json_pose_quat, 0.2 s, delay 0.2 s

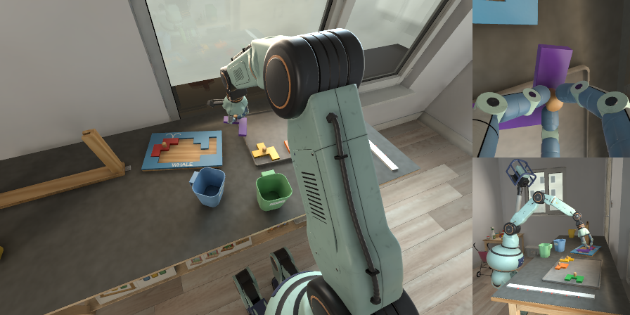R 628 -97 105, 35 -15 -93, 59 -73 34, 11, tips 0 -10 145, 12 7 145, -16 7 146. Base. Camera 50 177 636, 56 -27 -79, -44 -90 0
{"arm": {"position": [0.628, -0.097, 0.105], "rotation": [0.133, 0.920, 0.341, 0.139], "gripper": 0.011, "thumb": [0.000, -0.010, 0.145], "index": [0.012, 0.007, 0.145], "middle": [-0.016, 0.007, 0.146]}, "base": [0.000, 0.000, 0.000]}

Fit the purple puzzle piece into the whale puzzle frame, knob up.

{"arm": {"position": [0.619, -0.057, 0.105], "rotation": [0.155, 0.976, 0.118, 0.094], "gripper": 0.000, "thumb": [0.000, -0.002, 0.141], "index": [-0.002, 0.002, 0.138], "middle": [-0.001, 0.001, 0.138]}}
